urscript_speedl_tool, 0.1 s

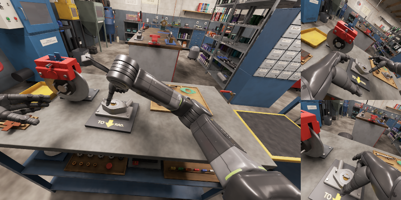R -140 301 399, -38 92 9, 8 -6 99, 71, tips 15 -12 123, 15 105 124, 7 43 74, -10 40 66, -22 39 60. L -306 255 239, 86 37 36, 42 -9 -90, 96, tips 15 12 123, 21 -106 124, 4 -106 125, -13 -107 122, -28 -104 102. Base. Head -26 28. Camera 438, 6 62 78, 100 -9 0

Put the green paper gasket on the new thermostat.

speedl(in_tool([-0.103, 0.086, -0.055, 0.06, -0.26, -0.18]), a=5) # right
rq_move(77) # right
set_thumb([0.000, 0.033, 0.004]) # right
set_index([0.000, -0.094, 0.017]) # right
set_middle([0.000, 0.000, 0.000]) # right
set_ring([0.000, 0.000, 0.000]) # right
set_little([0.000, 0.000, 0.000]) # right
speedl(in_tool([-0.002, 0.000, -0.003, 0.00, 0.00, 0.00]), a=5) # left
rq_move(0) # left
set_thumb([0.000, 0.000, 0.000]) # left
set_index([0.000, 0.000, 0.000]) # left
set_middle([0.000, 0.000, 0.000]) # left
set_ring([0.000, 0.000, 0.000]) # left
set_little([0.000, 0.000, 0.000]) # left
set_base([0.000, 0.000, 0.00])
set_head([0.00, 0.00])
